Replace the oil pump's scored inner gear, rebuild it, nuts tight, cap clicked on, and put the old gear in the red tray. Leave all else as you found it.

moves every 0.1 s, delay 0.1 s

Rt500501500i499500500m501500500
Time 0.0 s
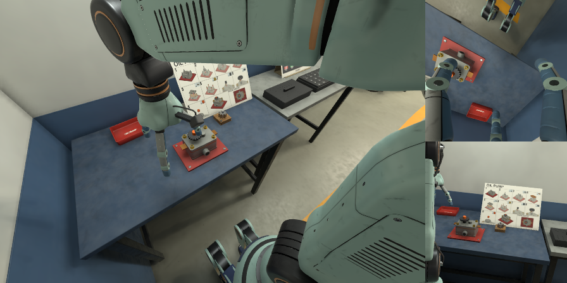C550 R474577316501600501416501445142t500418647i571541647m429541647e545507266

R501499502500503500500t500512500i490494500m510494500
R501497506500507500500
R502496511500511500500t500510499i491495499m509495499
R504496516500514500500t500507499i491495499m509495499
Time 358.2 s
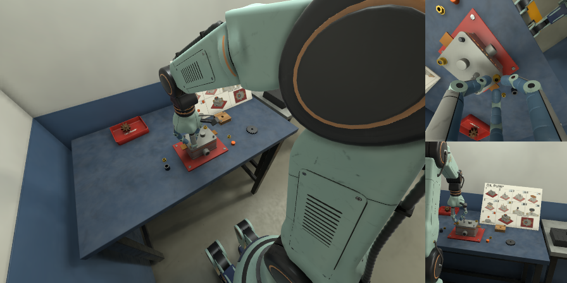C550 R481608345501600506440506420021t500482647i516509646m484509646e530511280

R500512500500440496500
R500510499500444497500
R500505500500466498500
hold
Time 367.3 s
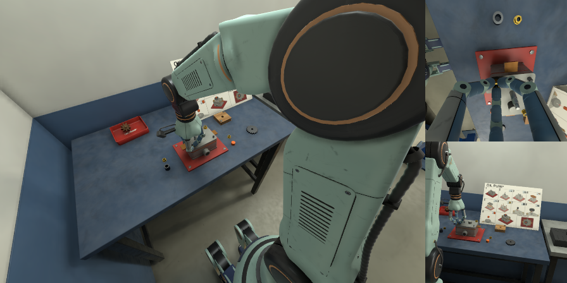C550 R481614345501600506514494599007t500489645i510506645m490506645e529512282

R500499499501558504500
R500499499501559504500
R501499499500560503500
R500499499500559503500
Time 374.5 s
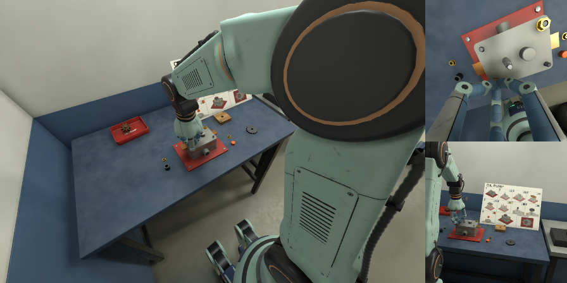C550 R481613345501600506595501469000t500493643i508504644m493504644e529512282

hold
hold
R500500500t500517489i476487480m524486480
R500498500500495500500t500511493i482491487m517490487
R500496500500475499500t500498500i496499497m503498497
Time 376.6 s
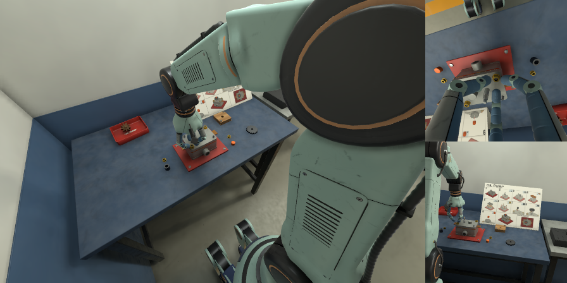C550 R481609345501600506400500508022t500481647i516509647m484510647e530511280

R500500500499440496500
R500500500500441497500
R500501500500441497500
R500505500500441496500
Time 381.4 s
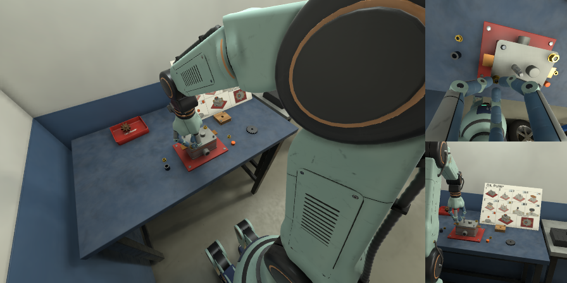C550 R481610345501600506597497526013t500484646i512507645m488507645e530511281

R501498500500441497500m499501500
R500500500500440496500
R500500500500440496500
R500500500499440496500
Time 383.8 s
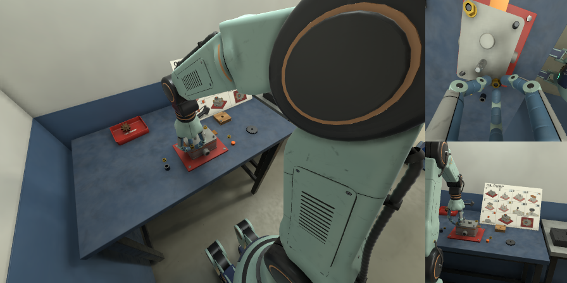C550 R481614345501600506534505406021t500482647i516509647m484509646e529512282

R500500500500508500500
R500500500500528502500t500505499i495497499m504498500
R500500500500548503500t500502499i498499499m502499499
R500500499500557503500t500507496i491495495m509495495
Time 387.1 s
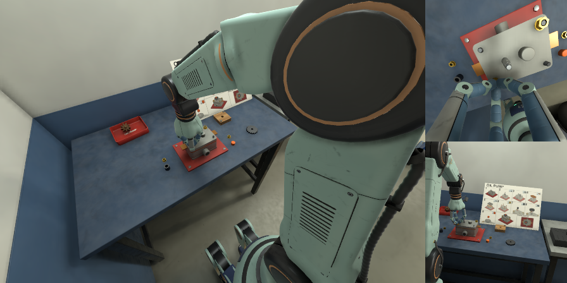C550 R481613345501600506595501469000t500493644i507504644m492504644e529512282

R500493500497452498500t500490503i507504502m493504503
R499490500498442498500t500489503i509505502m491505503
R500490500499441498500m492505503
R500494500500441498500
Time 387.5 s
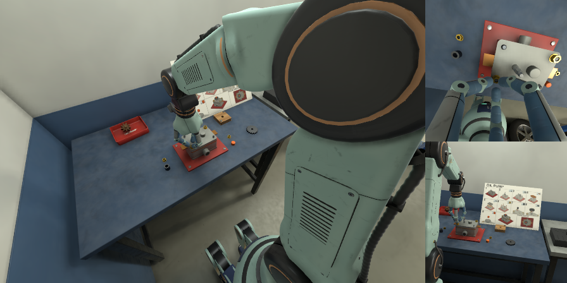C550 R481610345501600504593498537016t500484646i513508646m486508646e529512281

R500499500500441498500i502501501
R500505501500441498500
R500510501500442498500
R500512500500441498500
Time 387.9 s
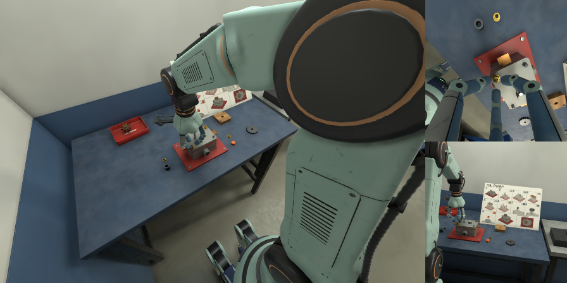C550 R481610345501600504530496595021t500482646i516509647m484509646e530511281

R500510500500445498500
R500506500499466499500
R500502500499488500500
R500500500500498500500
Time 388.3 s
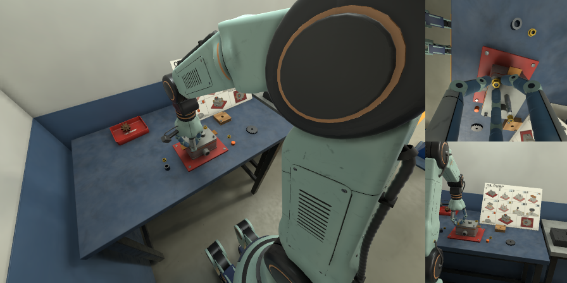C550 R481614345501600503467497594021t500482646i516509647m484509646e528512283

hold
Rt500504500i495497500m504498500
R500500500500502500500
R500500500500505500500t500505500i495497500m504498500
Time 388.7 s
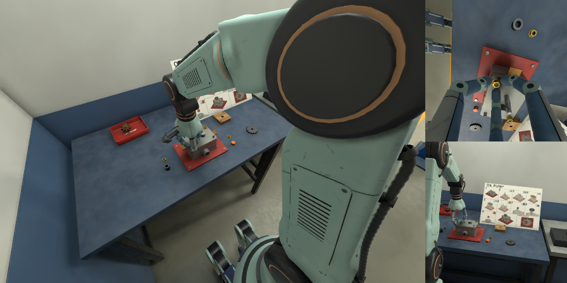C550 R481614345501600503466497594019t500483646i515509647m485509646e528512283

R500500500500512501500t500501500i498499499m501499500
R500500500500522501500t500507497i490494494m509495495
R501500500500537501500t500512493i483490489m516490490
R500500500500550501500
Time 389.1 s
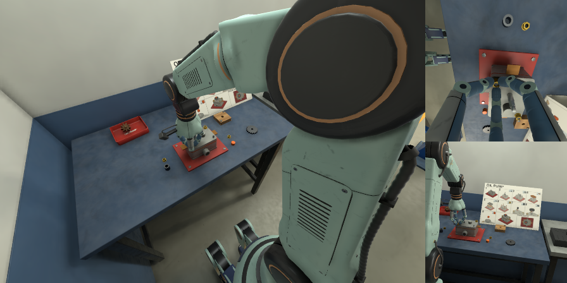C550 R481614345500600503485497599010t500487646i511506646m488507646e529512283

R500500500500556502500t500513493i481490488m517490489
R500502499500557502500t500509496i485493491m514492491
R500502499500557502500t500508496i484492490
R500502499500557502500t500509495i483491488m516491489
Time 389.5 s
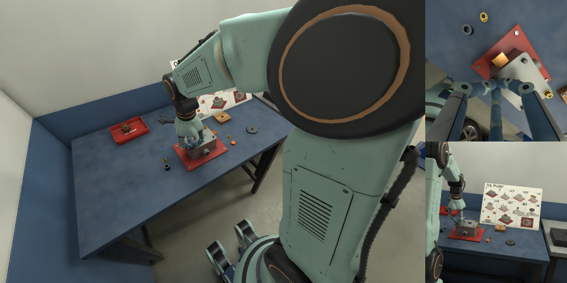C550 R481613345500600504568497573000t500493643i508504644m492505644e529512283

R500502499499557502500
R500503499499557502500t500510494i481490487m517489488
R500503500500558501500t500511493i479490485m518488486
R500503500500554501500t500512492i477491484m518486485
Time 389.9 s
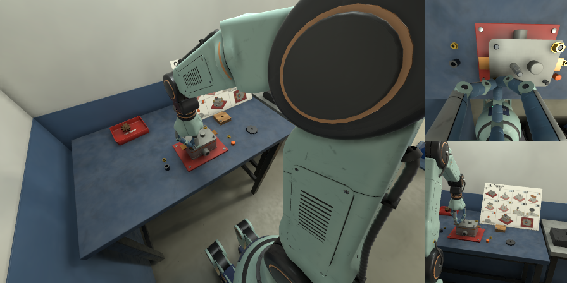C550 R481613345500600504600500496003t500492643i510501645m494508644e529512282

R500503500500534501500m517485486
Rt500511493i478493485m516485486
Rt500512493
Ri477493485m516485486
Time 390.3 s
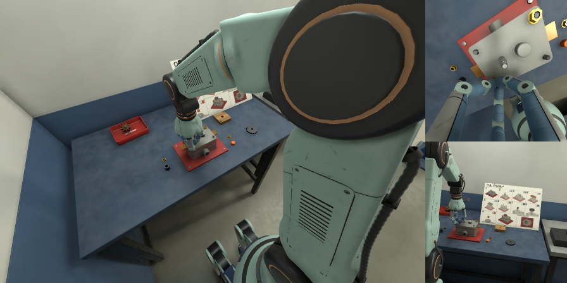C550 R481613345500600504590501457002t500493643i509500644m495509644e529512282

Ri478491485m517486486
R499500500t500507496i484495490m511490491
R499498500499496500500t500497500i497502498m499497498
R499495500499480499500t500490503i506507502m491502502
R499494500500462499500t500489503i507508502m489502503
R500495500500453499500t500492503m490502504
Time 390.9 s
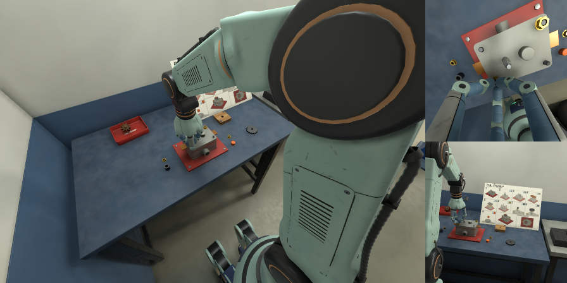C550 R481612345501600503597500476009t500487645i511504645m491508644e529512282

R501497500500452499500
R500500500500452498500
R500504500500452498500m500500499
R500507500500452499500
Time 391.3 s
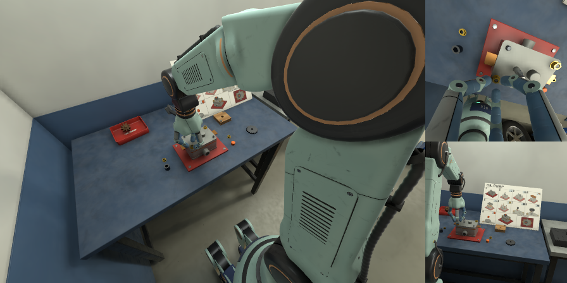C550 R481611345501600504588498547021t500481647i515509646m484509647e529512282

R500509500500456499500
R500506500500472499500
Rm500500501
hold
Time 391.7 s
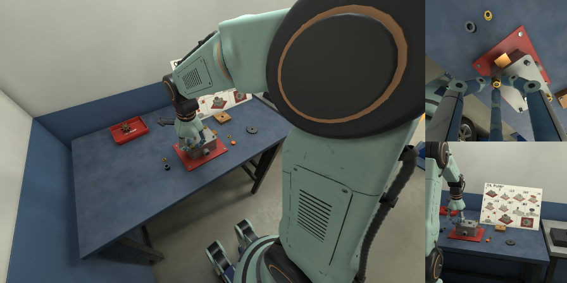C550 R481614345501600503554497584021t500481647i516509646m484509646e529512283

hold
hold
R500500500500518501500t500505500i497498501m505497500
R500500500500535501500
R500500500500535501500t500505500i496498500m505497500
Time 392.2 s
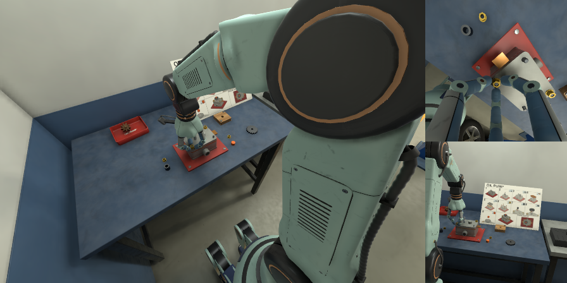C550 R481614345500600503568497573017t500484647i515508647m486508647e529512283

R500500500500529501500t500503499i496498498m504498498
R500500500500531501500t500510495i487493493m513493492
R500500500500536501500t500515492i481489488m519489487
R500500500500539501500t500515492i480491488m520487486
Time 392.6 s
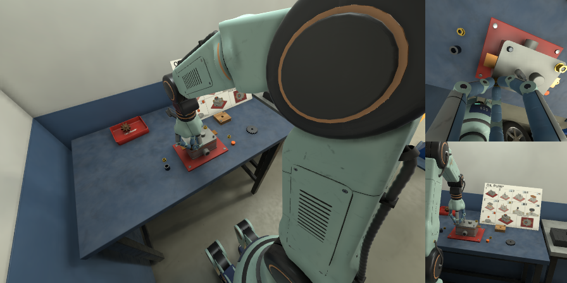C550 R481614345501600504595498532006t500489645i511504645m491507646e529512283

R500502500500536501500t500508496i485494491m514490491
R500503500500523501500t500509495i483494490m514489490
Ri482494489m515488489
Rt500510494i481493488m515487488
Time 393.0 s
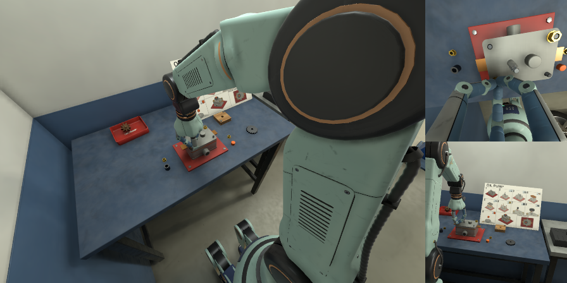C549 R481613345500600504600500490002t500492644i511502645m495507645e529512282

hold
Ri482494489m514488489
R500502501t500505497i487497493m509491493
Rt500496501i498502499m498497499
Rt500490503i505507502m491502502
Rt500489503i506508502m489502502
R499502500t500488503i507507502m489504502
Rt500495501i503503501m495502501
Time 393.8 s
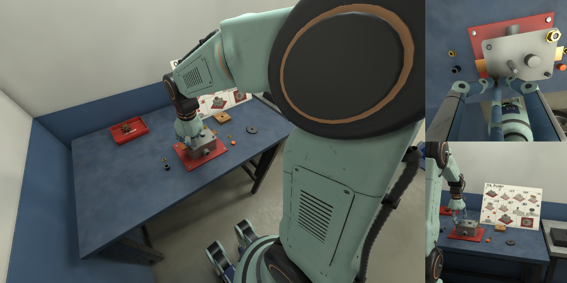C550 R481614345500600504600500490014t500485646i513507646m488508646e529512282

Rt500499500i501500500m499501500
Rt500502500m501500500
R500498500
R500495500
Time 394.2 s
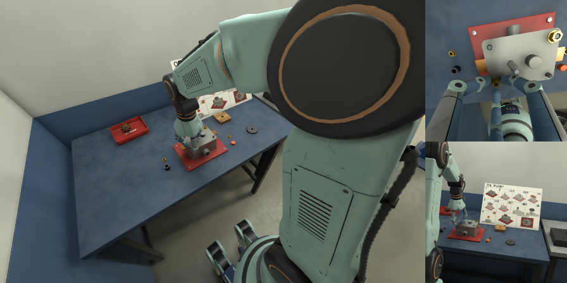C550 R481614345500600504600500491022t500481647i516509646m484510647e529512283

R500491500
R500489500
R500488500
R500489500
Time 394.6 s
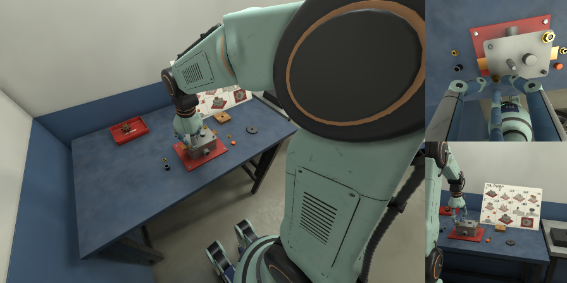C550 R481610345500600504600500491021t500482647i516509646m484510647e530511281

hold
R500498500
hold
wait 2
R501493500500484499500t500499500
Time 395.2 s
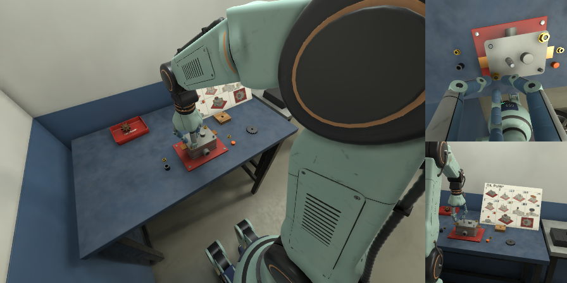C550 R481607345500600504600500491021t500482647i516509646m484510647e530511280

R502484501499466499500
R505475504499455499500
R510470509500448499500
R522475518500445499500
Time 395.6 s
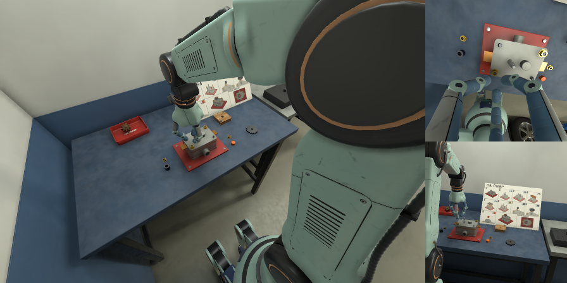C550 R482601346500600503594499533022t500481647i516509646m484510647e532510279

R534485528500445498500
R540499532500446498500
R540508533500445499500
R541514533500444498500
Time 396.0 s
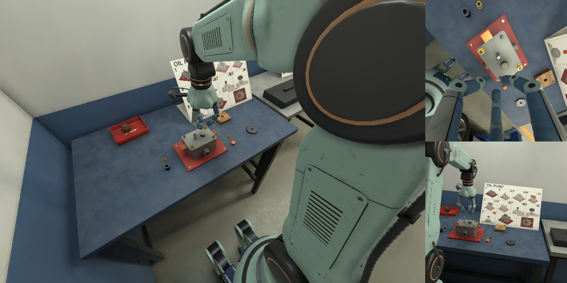C550 R495594356500600502540498591022t500481647i516509646m484510647e533510280

R539518531500445498500
R535527528500445499500
R529536523501445499500
R523544518501444499500
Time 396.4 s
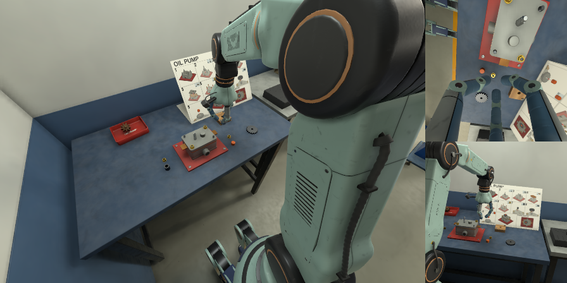C550 R512602369499600501460499592022t500481647i516509646m484510647e533514289

R517547513501445499500
R511540508501445499500
R506529504501447499500
R503519502501456499500
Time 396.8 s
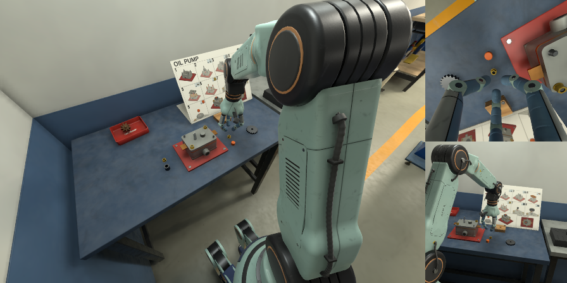C550 R520621376499600500405500532022t500481647i516509646m484510647e533519300

R502512501500469500500
R500506501500484500500
hold
R500500500
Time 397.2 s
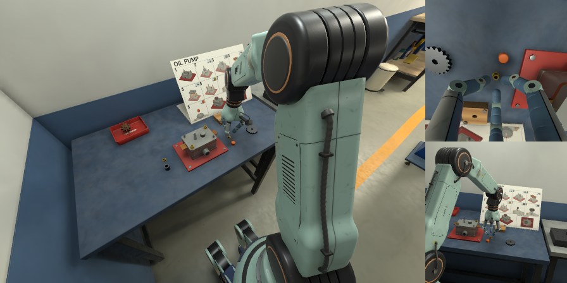C550 R521626377500600500401500484022t500481647i516509646m484510647e532520303

hold
hold
hold
R500504500500508500500
R500508500500515500500
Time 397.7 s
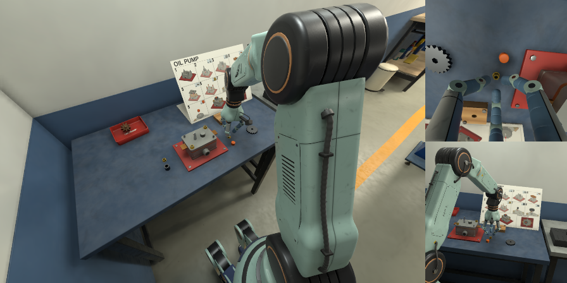C550 R521626377500600500401500483022t500481647i516509646m484510647e532520303

R500511500500511500500
R500513499500504500500
R500512500
R500510500
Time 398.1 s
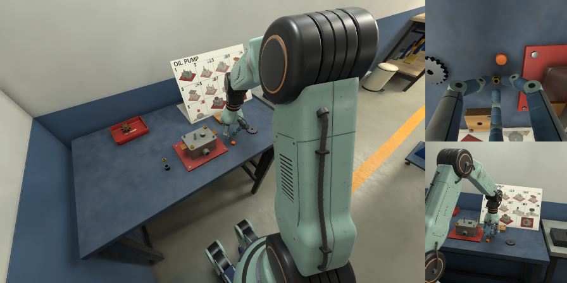C550 R521631377500600500400500498022t500481647i516509646m484510647e532522305

R500507500
hold
R500502500
hold
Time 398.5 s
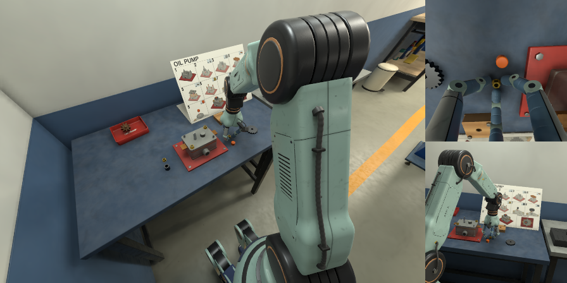C549 R521634377500600500400500498022t500481646i516509646m484510646e531522306

Rm499500500
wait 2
Rt500504500i496498500m504498500
hold
Rt500504500i496498500m504498500
Rt500504500i496498500m504497500
Rt500504500i496498500m504498500
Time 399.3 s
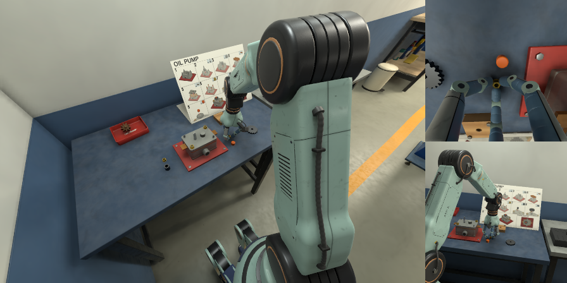C550 R521634377500600500400500498014t500485646i513507646m487508646e531522306

Rt500504500i496498500m504498500
Rt500502499i497498498m503498498
Rt500505497i493496496m507496496
Rt500506496i491495494m509495494
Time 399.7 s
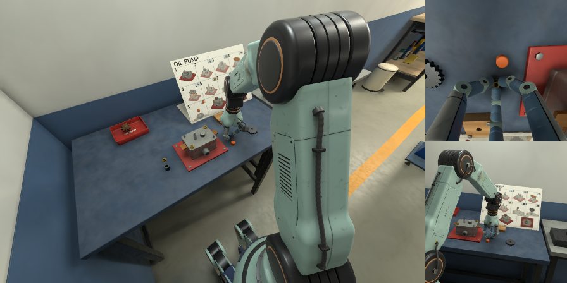C549 R521634377500600500400500498010t500487647i511506647m489507647e531522306

Ri492496495m508495495
R500500499
R500498499i493496496
R500495500
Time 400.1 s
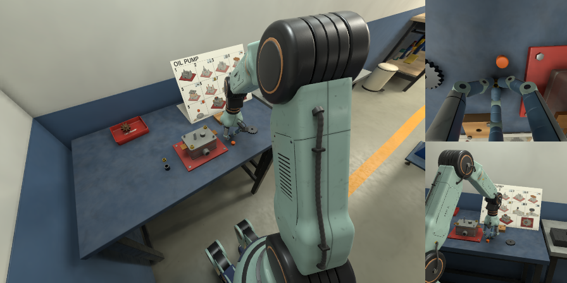C550 R521634377500600500400500498009t500487646i510506646m489506646e532522306

R500491501
R498486499500493500500
R496480497500480500500
R493473494500469500500
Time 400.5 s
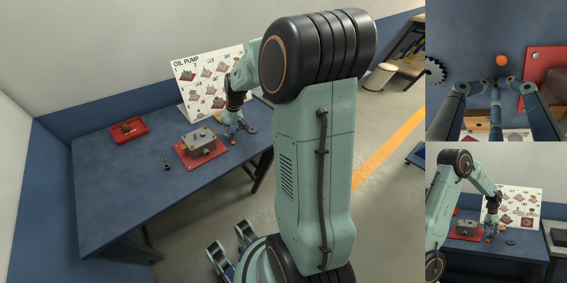C550 R521630376500600500400500494009t500487646i510506646m489506646e532521304

R490466491500461500500
R487462488500457500500
R484463485500457500500
R479470481500457500500
